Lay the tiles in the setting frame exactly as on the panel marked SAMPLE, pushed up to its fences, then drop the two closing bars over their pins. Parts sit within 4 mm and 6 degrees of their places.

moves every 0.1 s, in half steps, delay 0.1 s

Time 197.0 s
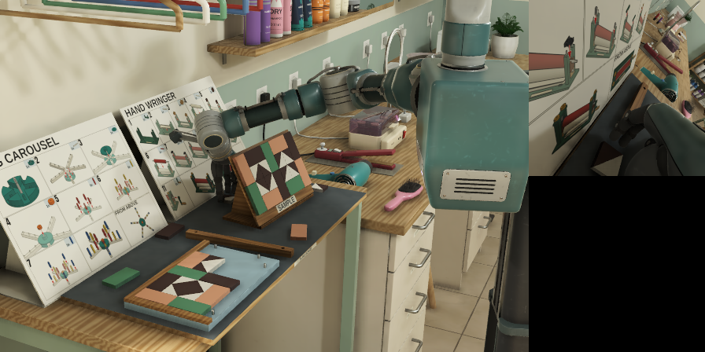C520 R477671696505600499534499594046t515516625i524577625m506578626r490540566l478540559e545597669

hold
R503506497t500499500
hold
hold
Rt500505500i500495500m500494500
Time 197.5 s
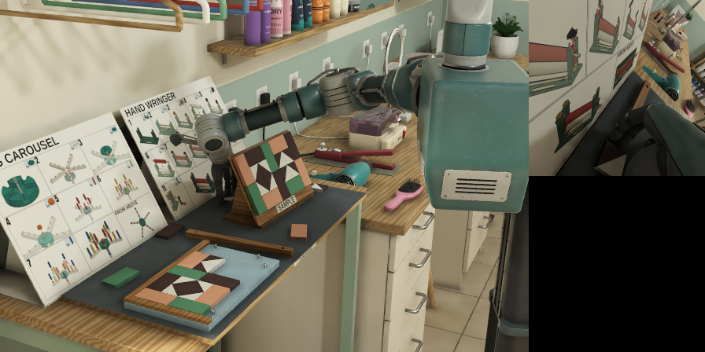C520 R477673696505600499534499594046t515516624i524578625m506578626r490540566l478540559e545598669

hold
hold
Ri500495500m500494500
Rt500505500i500494500m500494500
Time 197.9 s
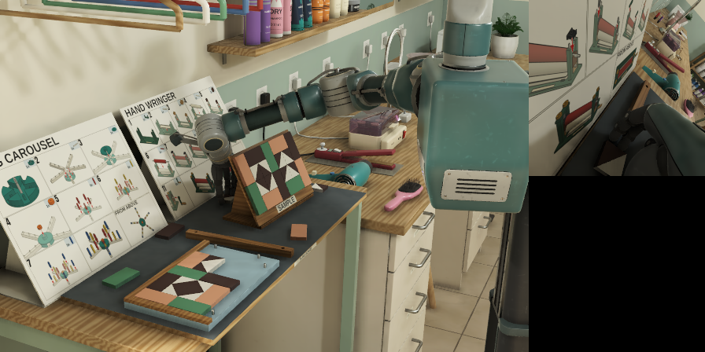C520 R477673696505600499535499594043t515517625i524577626m506573626r490540566l478540559e545598669

Rm500494500
Rt500506500i500494500m500494500
Ri500493500m500494500
Rt500507499m500497499
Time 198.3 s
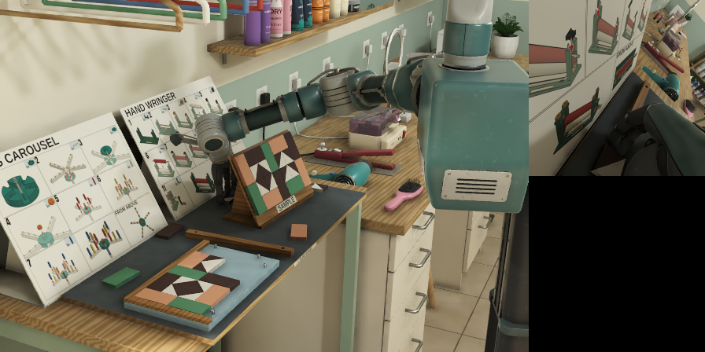C520 R477673696505600499535499594039t515517625i524576626m506566626r490540566l478540559e545598669

Rt500502499i500491499m500500499
Ri500491499
Ri499491499m500499499
Ri499491499
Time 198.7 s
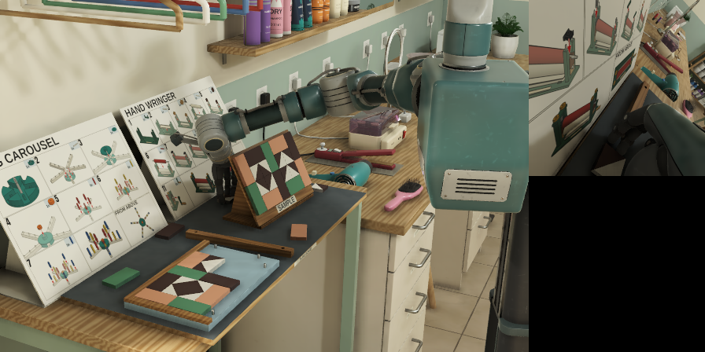C520 R477673697505600500535498594037t515517624i524573626m506566626r490540566l478540559e545598669

hold
Ri499491499
hold
Ri499490499
hold
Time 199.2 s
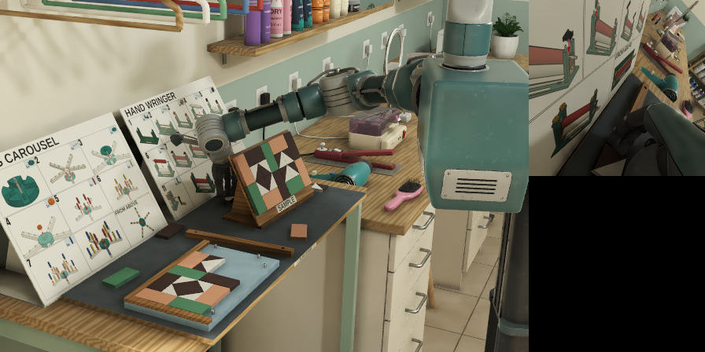C520 R477673697505600501535498594037t515517624i524572627m506566625r490540566l478540559e545598669

Ri500489499m500499500
Ri500488498
hold
Ri499487498
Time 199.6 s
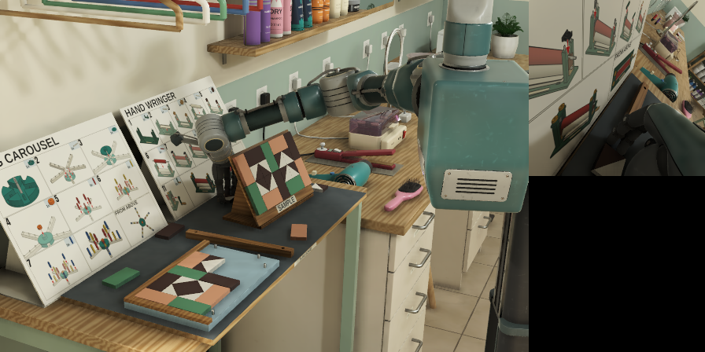C520 R477672697505600501535497594036t515518624i525571627m506566626r490540566l478540559e545598669

hold
hold
Ri499488498
Ri499487498
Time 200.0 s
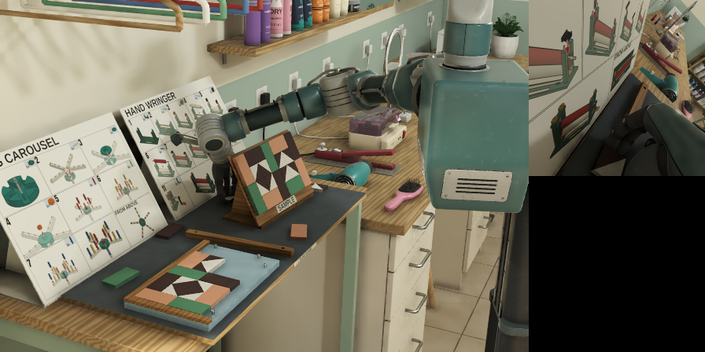C520 R477672697505600501535497594034t515518624i525568627m506566626r490540566l478540559e545598669

hold
Rt500505500i498491498m500497499
Rt501510499i497489497m500495498r500500498l501500499
Rt501515498i497487496m500493498r500500497l501500497
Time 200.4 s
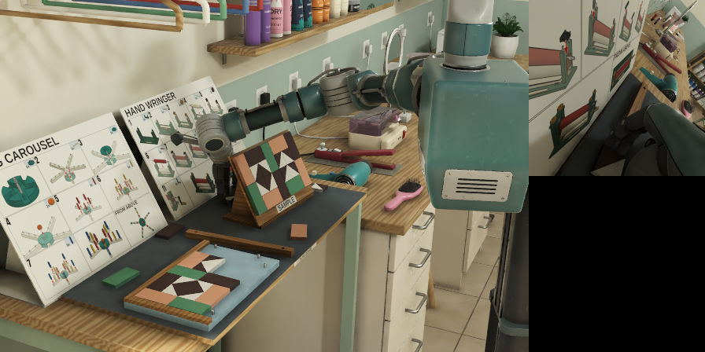C520 R477672697505600501535497594034t515517624i526566628m506566626r490540566l478540559e545598669

hold
Rt501515497i498485495m500492497r500500497
Rr500500497l501501498
Rl501501498
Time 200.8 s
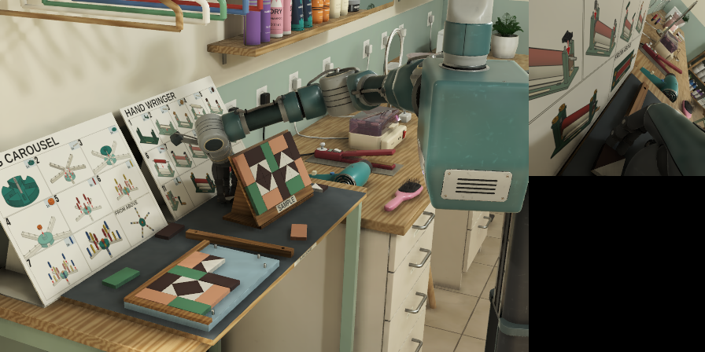C520 R477672697505600501535497594031t515519624i525566627m506566626r490540563l479540556e545598669

Ri497485496r500500497l500500498
R500498489l500500498
R498480490r500501497l500500498e501486504
R491454486497494499500e502476506
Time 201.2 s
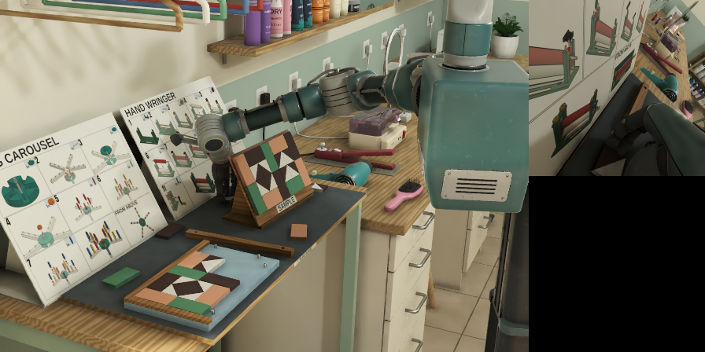C520 R477672696505600500535498594031t515519624i525565627m507565625r490540560l479540554e545598669

R478432476500486500500i498489497m499494498r500501498l500501498e493472505
R463440456500476500500
R450466439500470500500
R448488423500464500500t503516497r500501499l500501499
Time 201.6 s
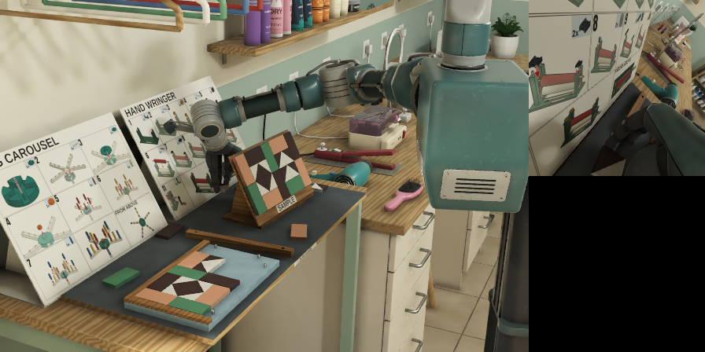C520 R472662692505600500526499597031t514518624i525564627m506564625r490541557l478541552e544593669

R453496411500462500500
R465498404500460500500
R476498398501460502500r499502499
R487500394501462502500e486498492
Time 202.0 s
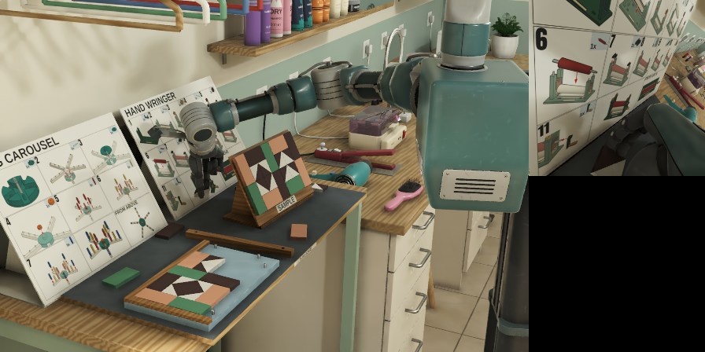C520 R462661675506600501500499600031t514518624i525564627m506564625r490542556l478542551e539594667

R494500389500462500500
R500498389500462500500
R508498388500462500500
R516500388498464501500
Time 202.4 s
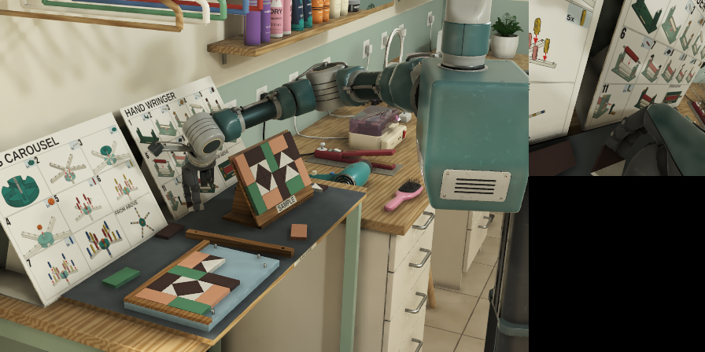C520 R460661653504600503472498596031t514518624i525564627m506564625r490543556l478542551e537594665

R521500388497464499500
R525498389499464498500e483502487
R530498389500464500500
R535498391500466500500
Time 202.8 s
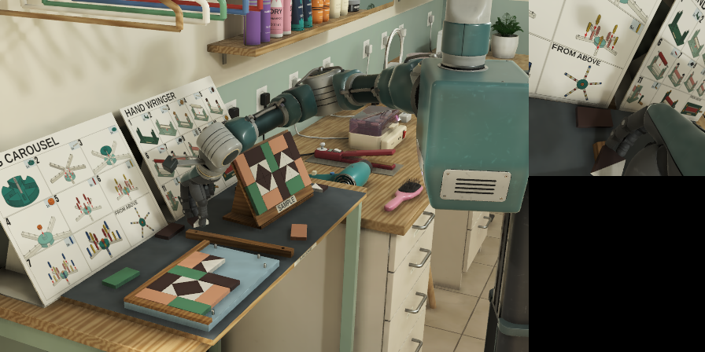C520 R463661631504600504449499586031t514518624i525564627m506564625r490543556l478542551e534596663

R540500394500466500500
R543500395500464500500e477508479
R547500396500464500500
R550500399500464500500
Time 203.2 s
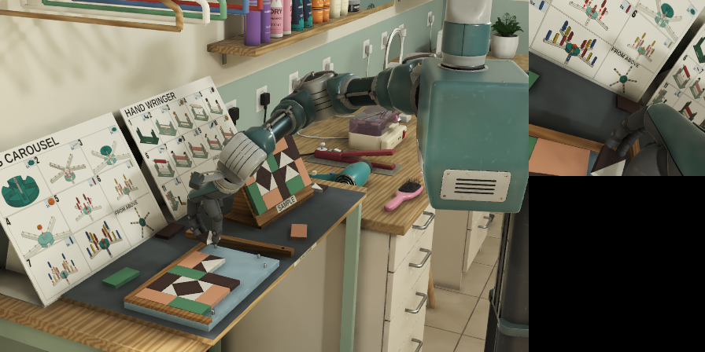C520 R470661609502600505429498570031t514518624i525564627m506564625r490543556l478542551e530598659

R554500404499464498500
R549506418499468498500
R537514439498474501500e487510483
R523516464498484501500
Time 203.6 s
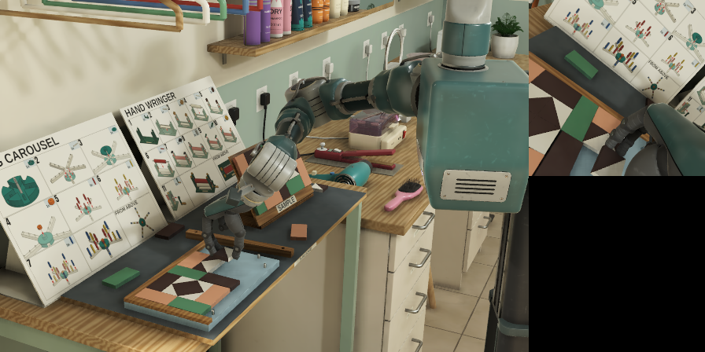C520 R480661590502600505414499551031t514518624i525564627m506564625r490543556l478542551e525601653

R512508485
hold
hold
R496512501500498500500
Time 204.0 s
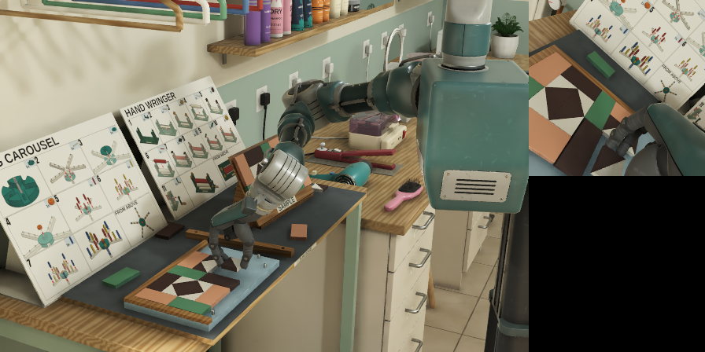C520 R483663586501600505410499545031t514518624i525564627m506564625r490543556l478542551e524602652

R492522503
R494526502502498499500t502517497m500495499
R500522500
R501514497
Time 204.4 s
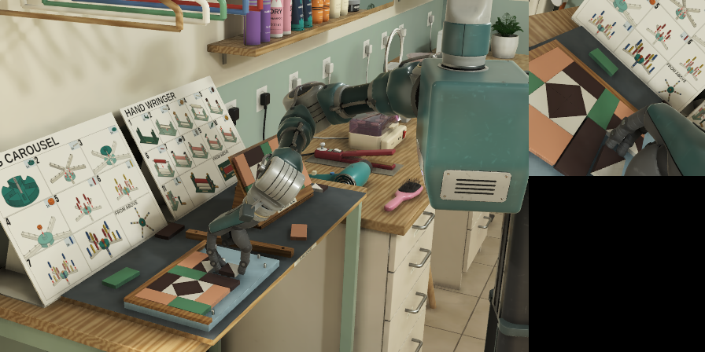C520 R482668586501600505410499543031t514518624i525564627m506564625r490543556l478542551e525603652

R501508497
R499502492
R498500488t502513498i499492498m500496498
Rt501504500i500497500m500499500
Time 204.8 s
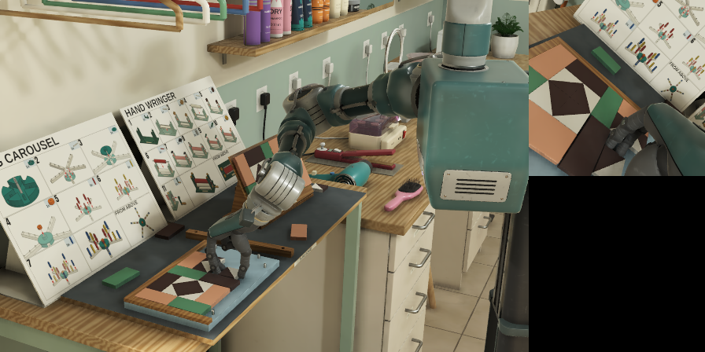C520 R482669586501600505410499543031t514518624i525564627m506564626r490543556l478542551e525605651

R504500494t500499500i500501500m500501500
R507500495i500502500m500502500
R507502495t501499500i500502500m500502500
R507500495t501498500i500502500m500502500
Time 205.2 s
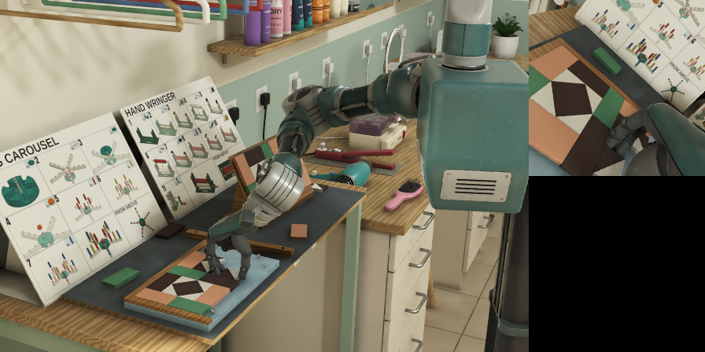C520 R482669585501600505410499543035t514516624i525566627m506566626r490543556l478542551e524605651

R507500495501500502500t501495500i499506499m500507500r500499501l500499501
R508498497503500514500t500496500i499512498m500509500r500499502l501497503
R511494500507498525500t500499500i499512497r500498506l501498505e504506501
R513492502507498531500t500503500i500507499r500499504l501499503e504506501
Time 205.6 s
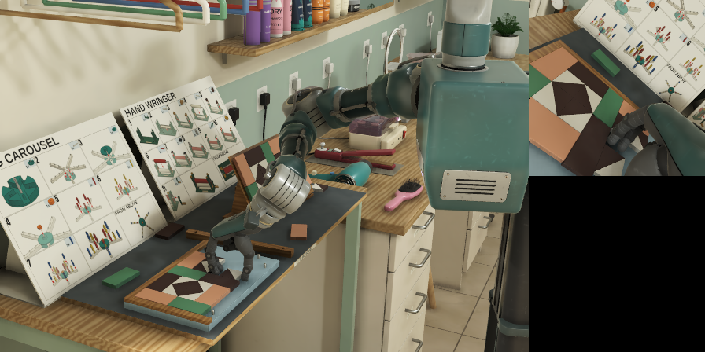C520 R483669585495600507410493543046t515512624i524574626m506573626r490542557l478540552e525606650

R510492503507500531500i500499500m500501499r500498506l500501504
R496496506505500519500t500503500r500499505l500499504
R481498507t500503500
R474500510501500502500l501499503
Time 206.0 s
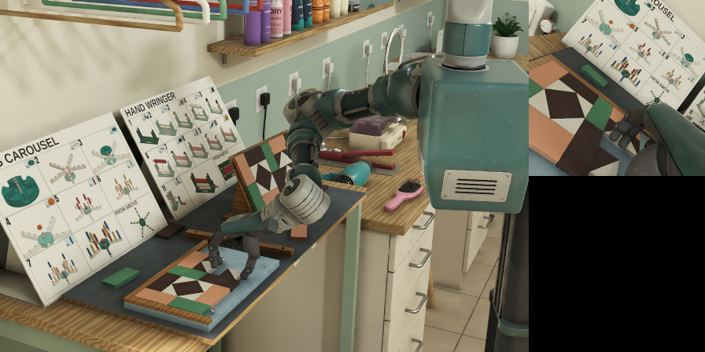C520 R482667586478597511412476542045t515515624i524576625m506575625r490540564l478539558e525607650

R476500509r500500501
R482500509
R487500505
Rt501500500
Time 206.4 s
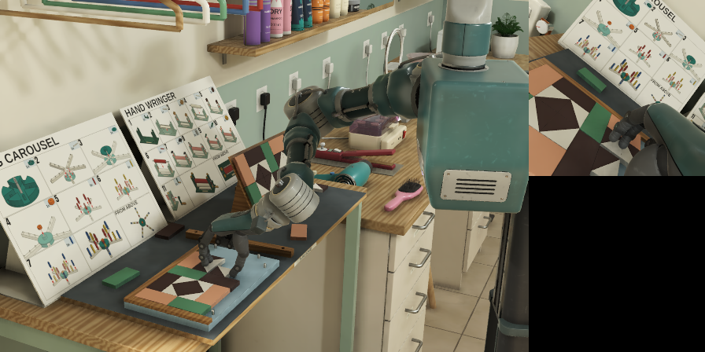C520 R478667588478597510412476542044t515517624i524575625m506575625r490540566l479539560e526606651

hold
Rt501499500
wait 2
R507494495t500499500
R513488495
R518470508e507482514
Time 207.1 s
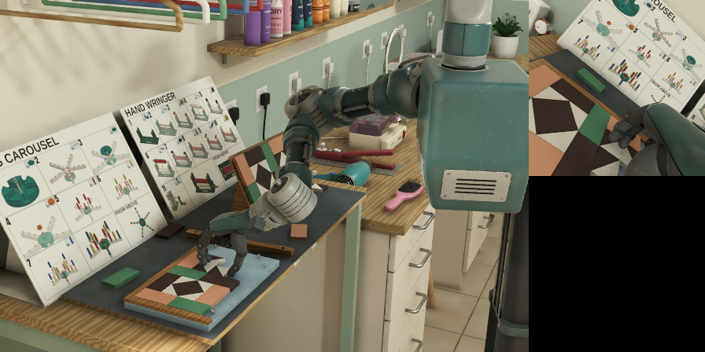C520 R477667588478597510412476542044t515516624i524575625m506575625r490540566l479539560e526606652

R525458527t500499500i500502500m500503500e519466534
R541468553499500498500t499500500
R555488576499500496500i500502500
R565498589499500496500
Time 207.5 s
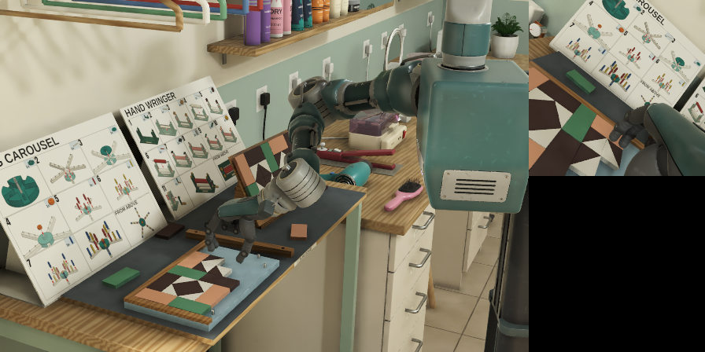C520 R482661594478597510412476542047t515515624i524577625m506577625r490540566l479539560e530601658

R567500590499500496500
R566500589499500496500e617456564
R566498587t501500500
R564498587499502496500
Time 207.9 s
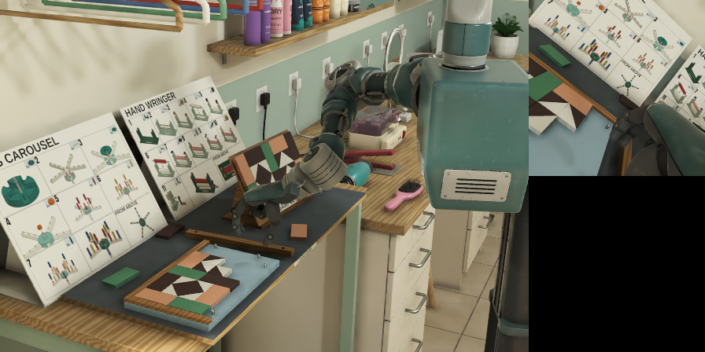C520 R496661613481598509412479542047t514516624i524577625m506578625r490540566l479539560e552594673

R566500589
R565500589499500496500
R566500589
R565500589499500496500
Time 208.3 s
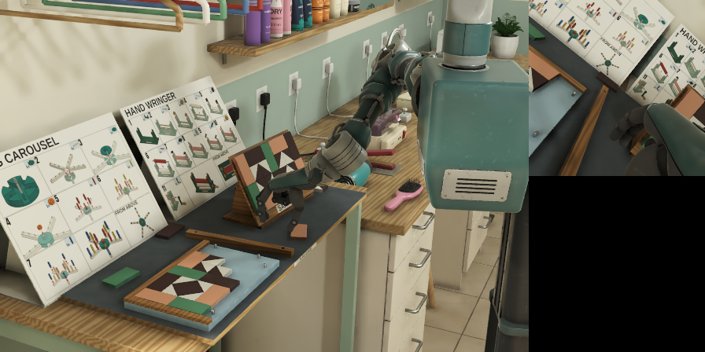C520 R509661631483598508412481543047t515516624i524577625m506578625r490540566l479539560e581584680

R565498589
R563498590497502497500e628444466
R563500590
R559500591499500496500
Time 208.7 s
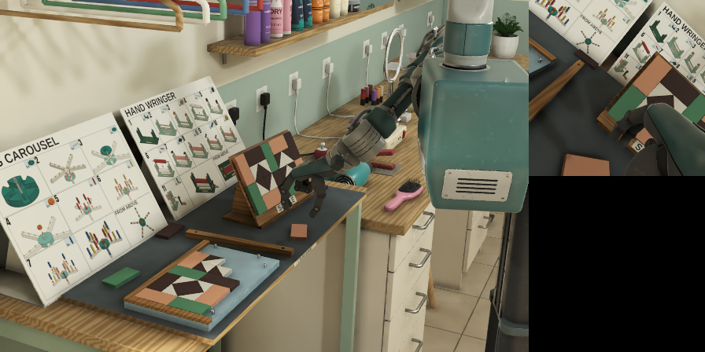C520 R522661650486599507411484543047t515516624i524577625m506578625r490540566l479539560e608572676

R559500591499500496500
R558500594499500496500
R556500595499500496500
R554500595499500496500
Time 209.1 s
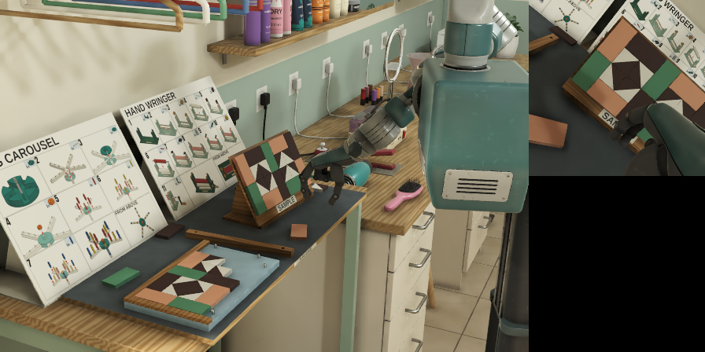C520 R535661670488599506411486543047t515516624i524577625m506578625r490540566l479539560e624562668

R550500597499502496500
R545500601498502494500
R538500603498500494500
R522500607498500494500
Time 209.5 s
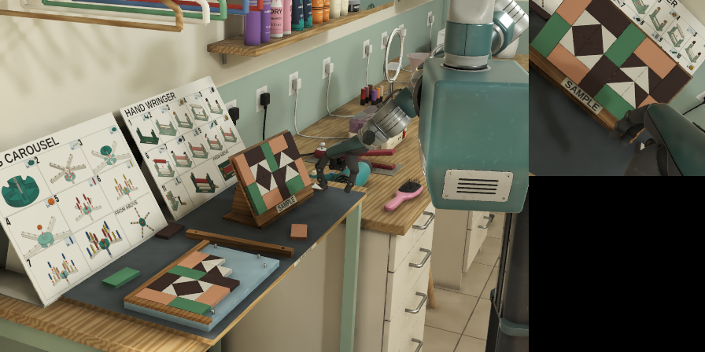C520 R546661690491599505411490544047t515516624i524577625m506578625r490540566l479539560e627556664

R504500605497500492500
R472500593497502491500
R444500574497502491500
R437510542
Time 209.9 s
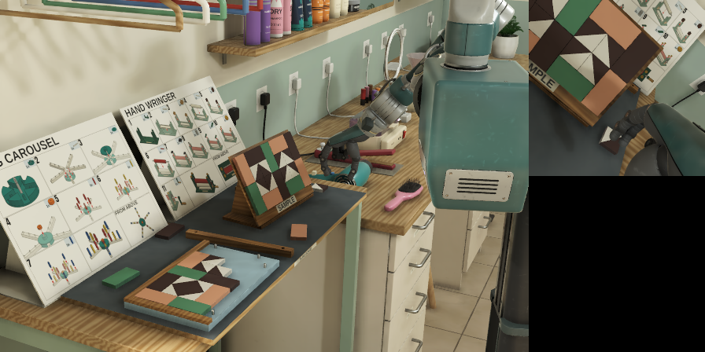C520 R548661711496600502410495544047t515516624i524577625m506578625r490540566l479539560e617553669

R451518518499500496500
R476514504
R494504500
hold
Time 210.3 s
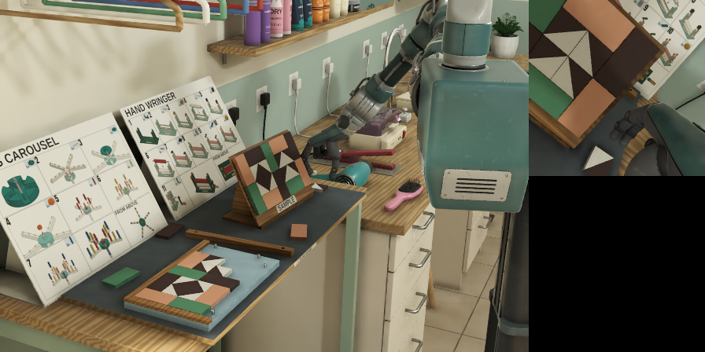C520 R537664718499600500410499544047t515516624i524577625m506578625r490540566l479539560e603554674

hold
R499518496501502502500
R499538498
R499544498
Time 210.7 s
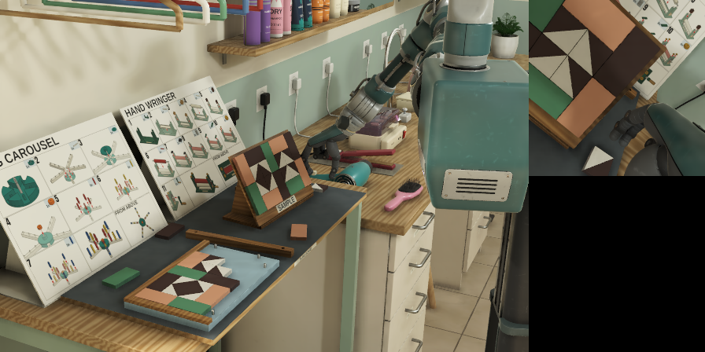C520 R537665718499600501411499545047t515516624i524577625m506578625r490540566l479539560e603555675

R500532500
R499522496
R501514496
R501506497
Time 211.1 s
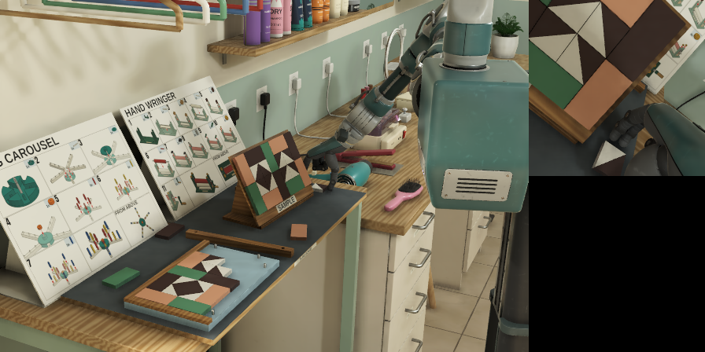C520 R537672718498600500411498545047t515516624i524577625m506578625r490540566l479539560e604562676

R501508497t500501500
hold
hold
Rt499502500i500498500m500498500
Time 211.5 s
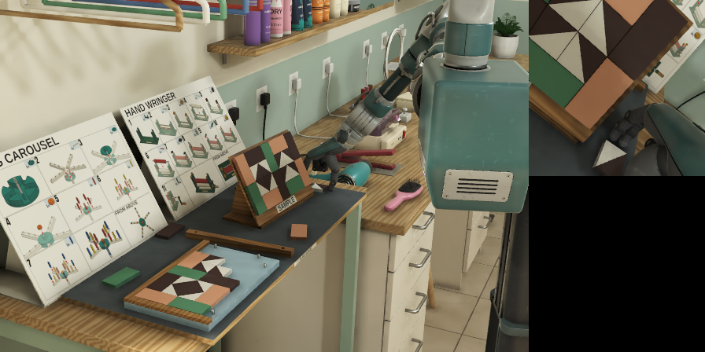C520 R537672718499600500411498545047t516516624i524577625m506578625r490540566l479539560e603562676

Rt499504500i500495500m500495500
hold
Ri500495500m500496500
Ri500495500m500496500
